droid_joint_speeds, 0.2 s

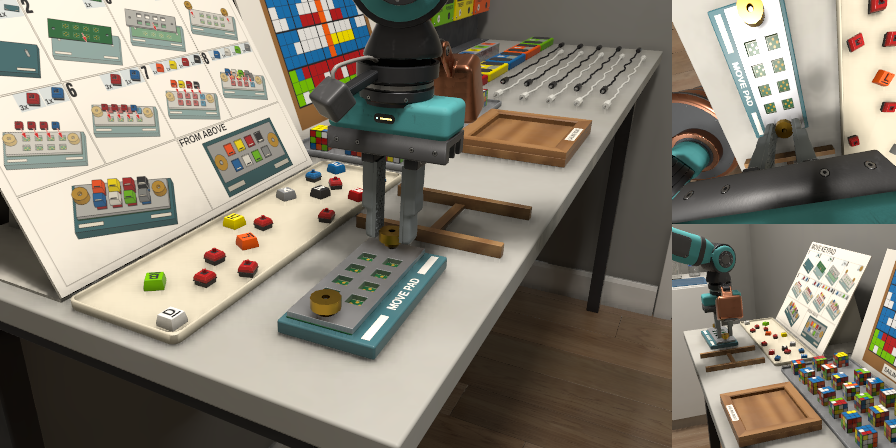R joints -49 2 110 0 67 113, 450 445 44, 0 1 -100, 90 44 0, 22. Camera 20 819 293, 74 -54 -40, -59 -81 -1

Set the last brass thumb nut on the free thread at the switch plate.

[-0.01, 0.00, 0.00, -0.01, 0.00, 1.99, 0.85]
